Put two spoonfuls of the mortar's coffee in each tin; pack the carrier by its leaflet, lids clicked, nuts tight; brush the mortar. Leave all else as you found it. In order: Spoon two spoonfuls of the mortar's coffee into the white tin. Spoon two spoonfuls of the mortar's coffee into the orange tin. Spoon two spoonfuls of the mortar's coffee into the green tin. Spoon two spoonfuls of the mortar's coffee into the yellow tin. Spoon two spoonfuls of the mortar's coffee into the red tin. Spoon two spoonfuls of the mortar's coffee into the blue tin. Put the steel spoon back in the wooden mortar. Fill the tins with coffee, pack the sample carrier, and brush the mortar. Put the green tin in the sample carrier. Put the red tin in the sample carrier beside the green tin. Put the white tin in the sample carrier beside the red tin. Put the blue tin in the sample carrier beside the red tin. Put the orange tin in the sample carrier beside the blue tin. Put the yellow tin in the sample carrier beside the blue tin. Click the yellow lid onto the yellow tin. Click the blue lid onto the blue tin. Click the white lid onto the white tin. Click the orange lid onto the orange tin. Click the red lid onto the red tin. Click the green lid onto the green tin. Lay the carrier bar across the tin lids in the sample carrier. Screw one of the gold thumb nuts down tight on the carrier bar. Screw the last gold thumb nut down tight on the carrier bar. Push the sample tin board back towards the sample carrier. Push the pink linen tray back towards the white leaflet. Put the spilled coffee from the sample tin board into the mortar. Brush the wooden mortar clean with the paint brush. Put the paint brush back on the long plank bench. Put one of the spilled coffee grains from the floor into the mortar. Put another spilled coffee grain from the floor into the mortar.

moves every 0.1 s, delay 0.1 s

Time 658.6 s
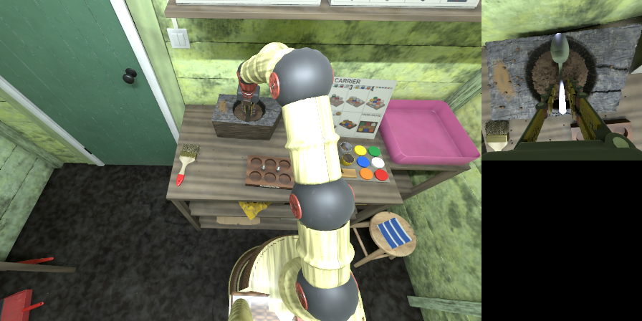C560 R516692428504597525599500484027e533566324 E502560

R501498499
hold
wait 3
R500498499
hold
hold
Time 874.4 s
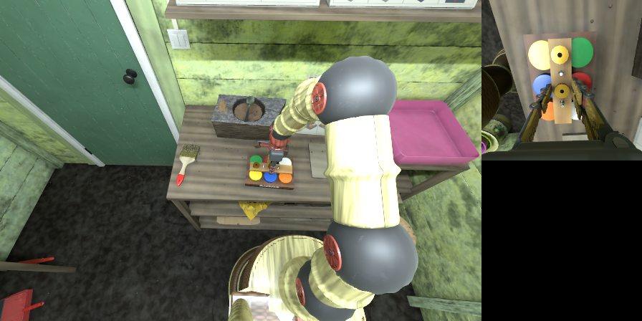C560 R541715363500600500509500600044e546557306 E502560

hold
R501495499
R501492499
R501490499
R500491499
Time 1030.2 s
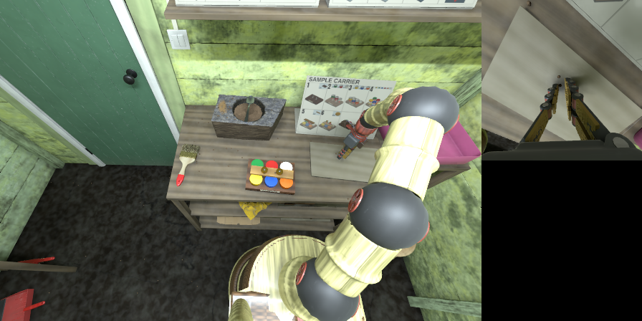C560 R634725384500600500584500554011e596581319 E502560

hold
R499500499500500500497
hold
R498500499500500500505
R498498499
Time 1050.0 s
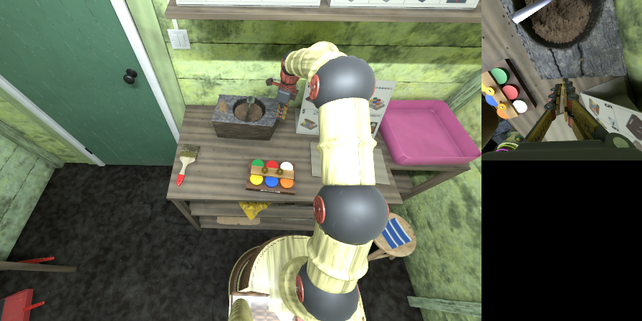C560 R551689418501600500546500589003e552569324 E502560

R449495518
R458495515
R472497510
R486497505
R496497501
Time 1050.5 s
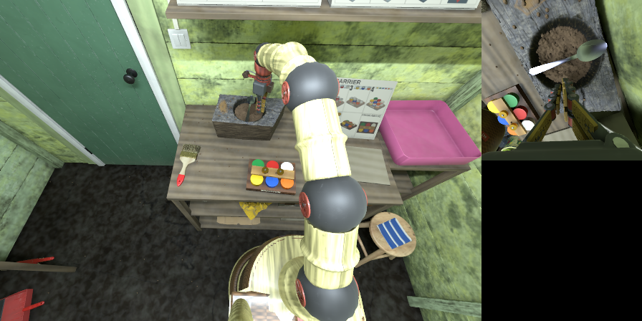C560 R528688427501600500546500589003e540576330 E502560

R500498499
hold
hold
R501498499500500500521
hold
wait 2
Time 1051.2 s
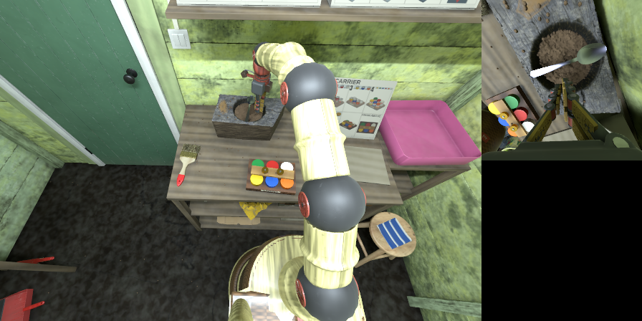C560 R528688427500600500546500589003e540577330 E502560

hold
hold
hold
hold
hold
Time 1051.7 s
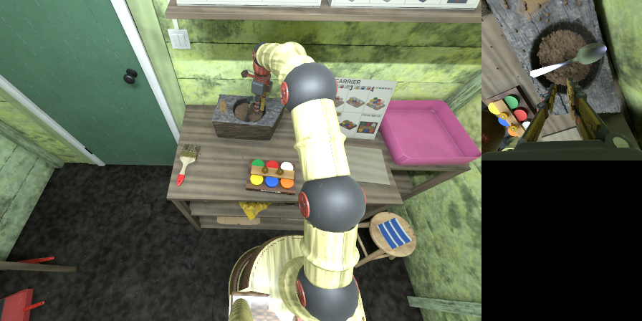C560 R528688427500600500546500589024e540577330 E502560

R502493497
R505487494
R520490481
R537498465
R546503456
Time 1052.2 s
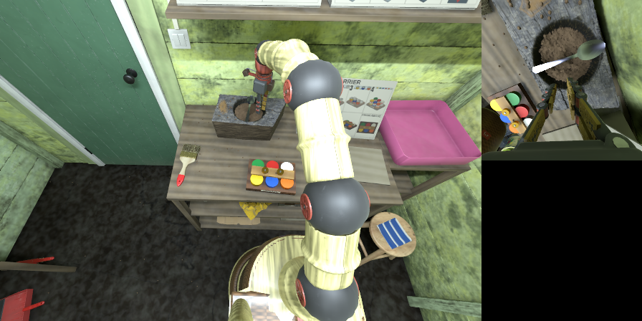C560 R531685424501600500546500589024e542572327 E502560

R547504456
R546507457
R545510457
R544513457
R545514457
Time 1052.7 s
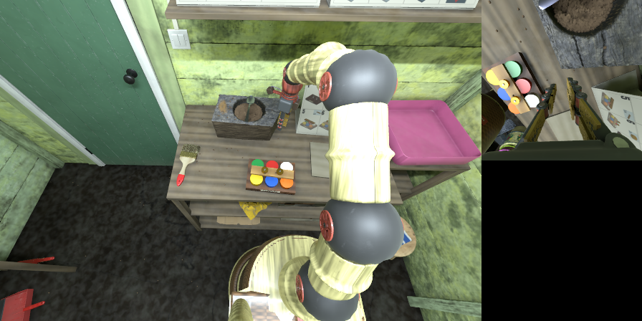C560 R555689401500600501546500589024e553559313 E502560

R545515458
R545516458
R544517458
R544517458
R544518458
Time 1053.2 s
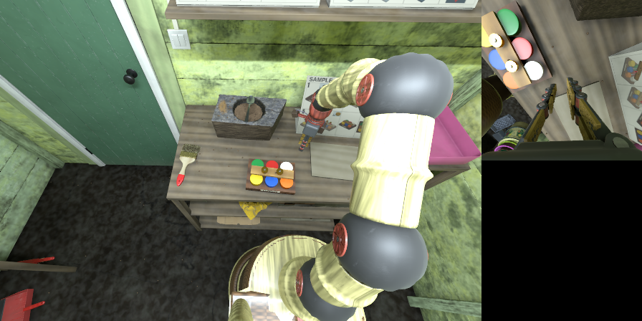C560 R581699376499600500546500589024e566555302 E502560

R544517458
R544517458
R544517458500500499500
R544518458
R544518458
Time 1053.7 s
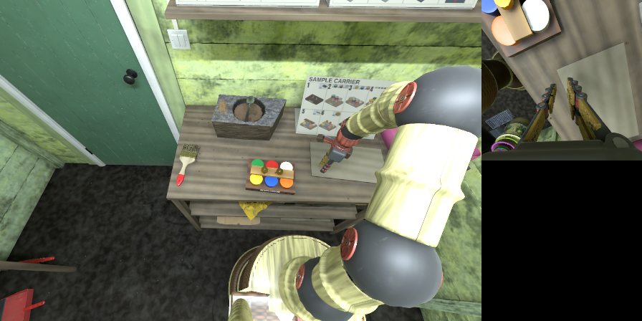C560 R605710353499600501546500589024e579556296 E502560

R543517458
R543517458
R541517460
R538517463
R525517476
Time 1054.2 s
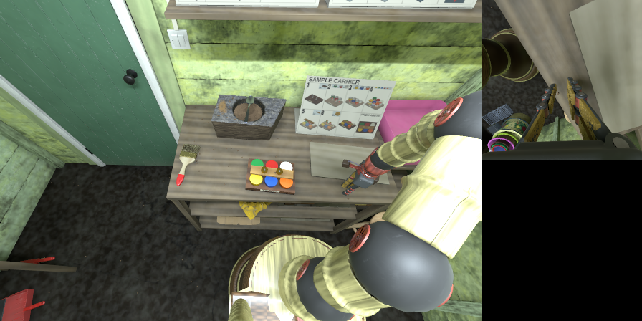C560 R626719333499600501546500589024e592560291 E502560

R509516491
R500514500
R499511501
R499507499
hold
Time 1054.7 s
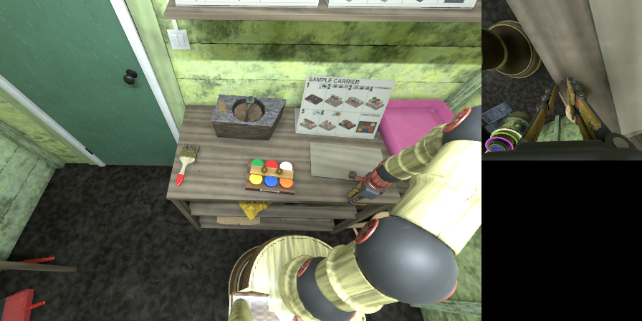C560 R632728327500600500546500589024e599565292 E502560

hold
R499501498
R499498499
R497498500
R495498501
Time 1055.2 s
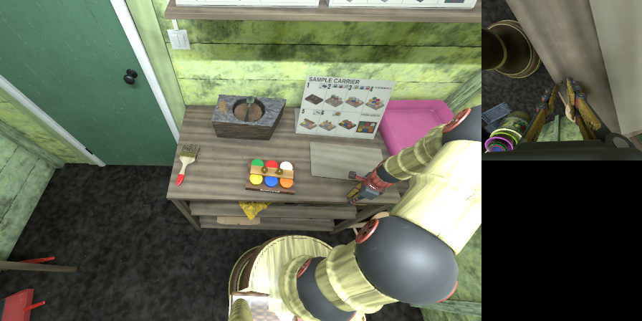C560 R632728327500600500546500589024e598565292 E502560

R495500500
R497502500
R498503499
hold
hold
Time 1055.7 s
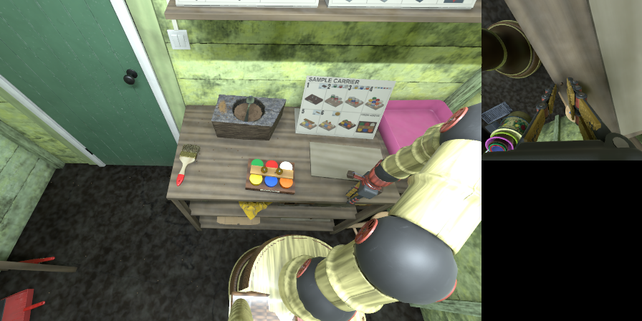C560 R631728328500600500546500589024e598565293 E502560

R498503499500500500490
R498503499500500500490
R498503499500500501490
hold
hold
hold
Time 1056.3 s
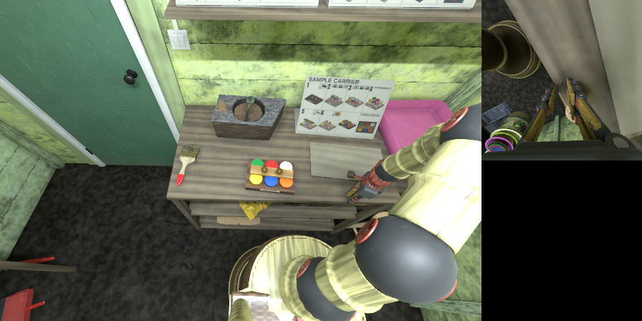C560 R631728328500600500545500589021e598565293 E502560

R498502499500501500488
R498502498
hold
hold
hold
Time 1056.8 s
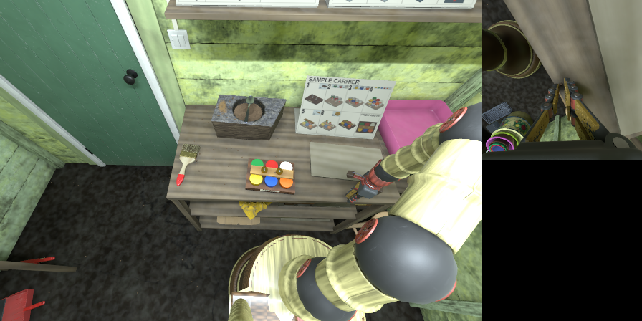C560 R631728328500600500546500589008e598565293 E502560

hold
hold
hold
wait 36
R499496499
R499488499
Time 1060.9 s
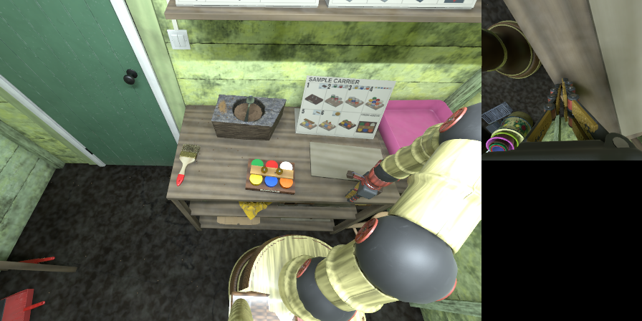C560 R631728327500600500546500589003e598565293 E502560

R492480506
R480477517
R468477529
R460479537
R457480541
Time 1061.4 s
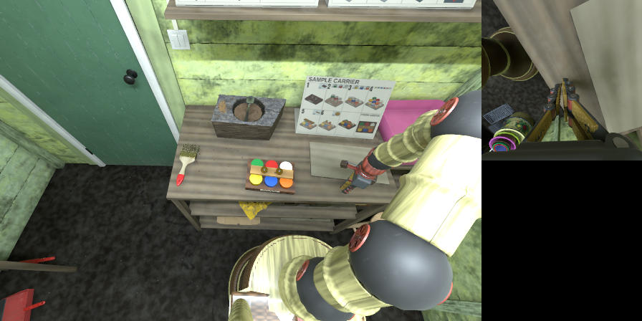C560 R621718337501600500546500589003e590560293 E502560

R456481541
R456481541
R456481540
R456481540
R456480541
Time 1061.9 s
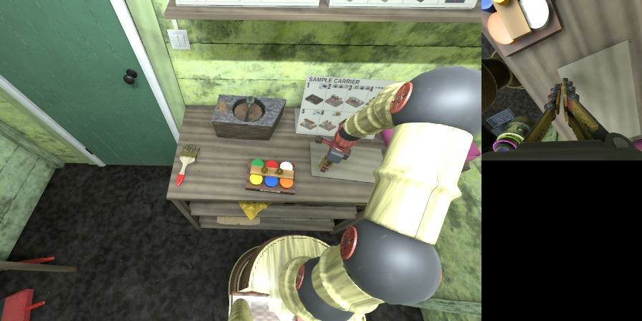C560 R596708362501600499546500589003e572556300 E502560

R455480541
R456480542
R456481541
R456481541
R457481541
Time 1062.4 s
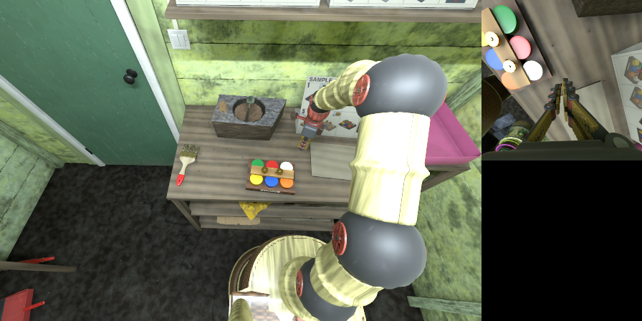C560 R572698384501600499546500589003e560557308 E502560

R457482541
R456483541
R456486541501499501500
R456488542
R456491542
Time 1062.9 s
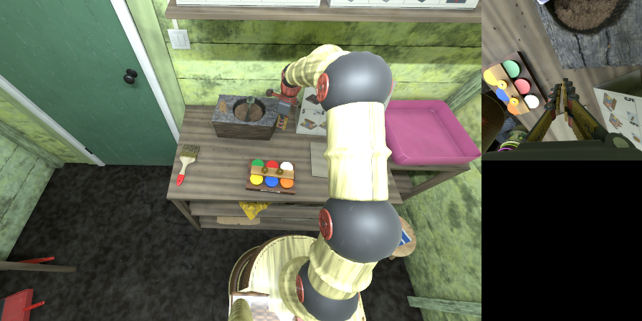C560 R548690408501600499546500589003e550564319 E502560

R458493541
R460494538
R467495531
R478496520
R489497510
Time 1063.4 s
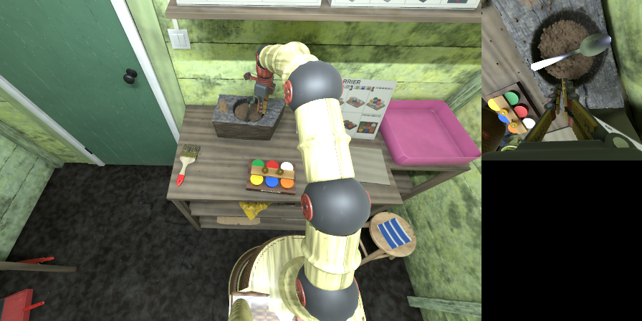C560 R529688426501600499545500589003e541576329 E502560

hold
hold
hold
R501499499500500501500
hold
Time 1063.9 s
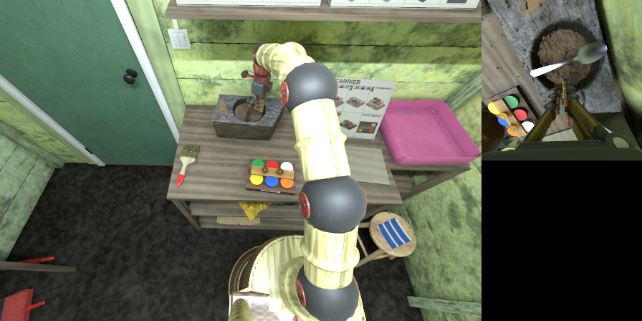C560 R528688427500600500545500589003e540576330 E502560

hold
R501498499500500500521
hold
hold
hold
hold
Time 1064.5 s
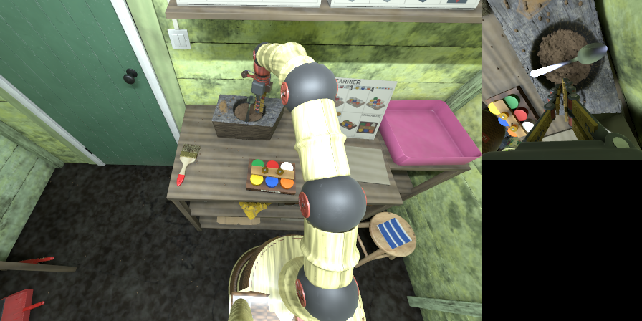C560 R528688427500600500546500589006e540577330 E502560

hold
hold
hold
hold
hold
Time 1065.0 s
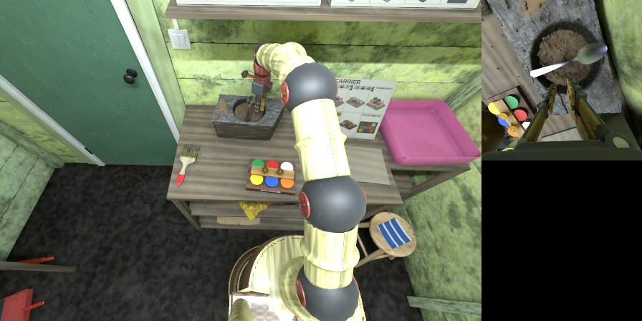C560 R528688427500600500546500589024e540577330 E502560

R502491498
R506486494
R522488481501497500500
R538495467500495500500
R545498461500494500500
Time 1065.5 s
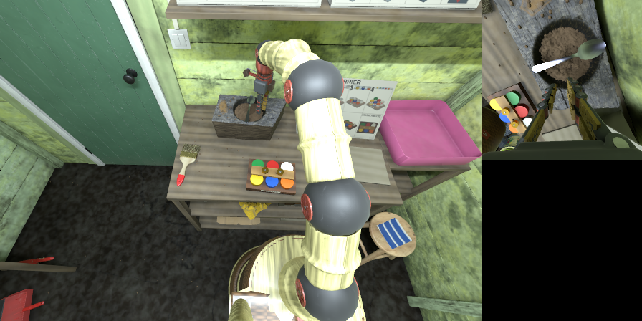C560 R534685421500600500543500590024e545569323 E502560

R544501462500494500500
R538509469500495500500
R532516478499496500500
R526525489499496499500
R520533498
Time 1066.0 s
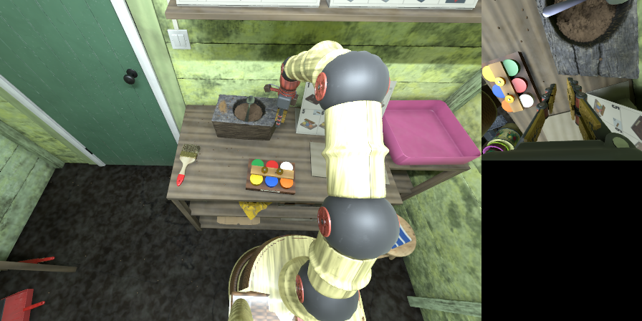C560 R552688407499600501535500594024e552562317 E502560

R513542506
R508548514500499500500
R504551518
R503550519
R502538512
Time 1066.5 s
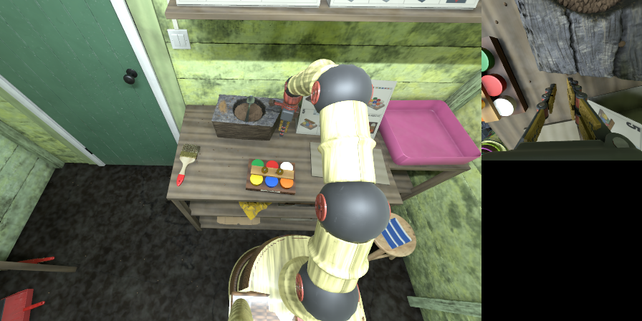C560 R559716412500600499532501595024e555582332 E502560

R501525504
R500514500
R500511499
R500505500
hold
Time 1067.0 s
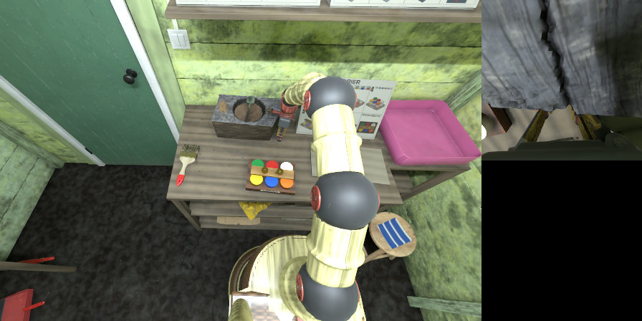C560 R559728415500600500532500595024e556588335 E502560

R500501499
hold
R500500499
R500495499
R500488497500498500500
R498483487500490500500
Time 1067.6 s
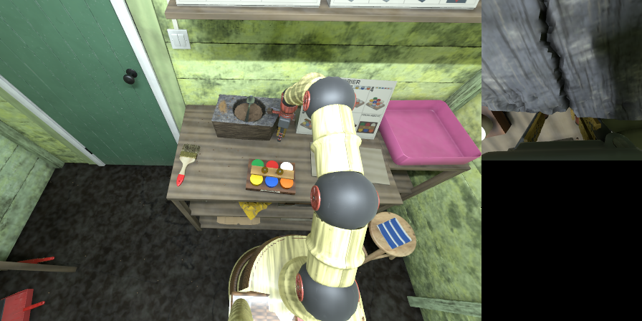C560 R559726414500600500531500595024e555587334 E502560

R496484473500480500500
R493490459500470500500
R491495451500463500500
R491498450500461500500
R492501455500464500500
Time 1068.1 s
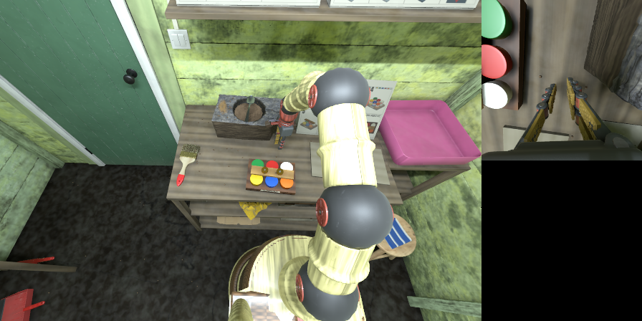C560 R555722396500600501481499598024e554576325 E502560

R496507472499478500500
R499512490499492501500
R501514499
R501511500499500500500
R501504499
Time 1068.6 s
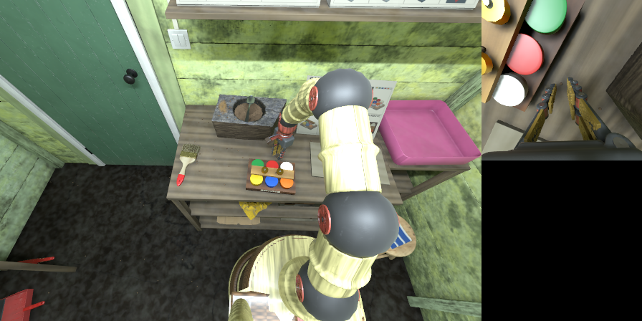C560 R554727387500600500455500589024e553574322 E502560

hold
hold
R500501499500500500490
R500501499500500500490
R500501499500500500490
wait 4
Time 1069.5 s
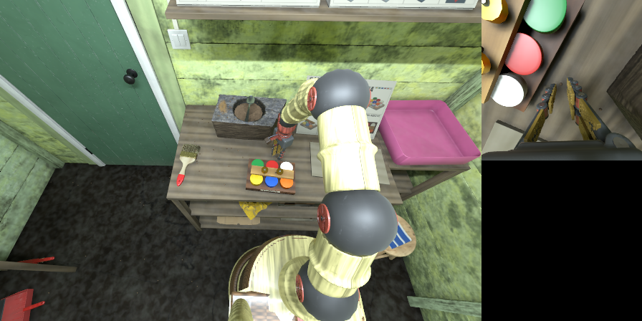C560 R553728387500600500455500589024e552575323 E502560

hold
R501501498500501501484
R501501498
R501500498500500500500
hold
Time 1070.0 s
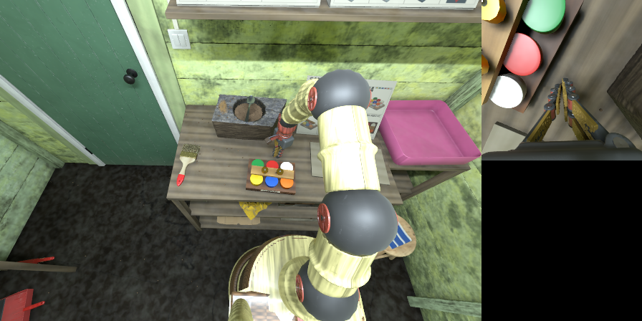C560 R553728387500600500455500589003e553575323 E502560

R501495498
R501489498
R497477503
R491465508
R484456512
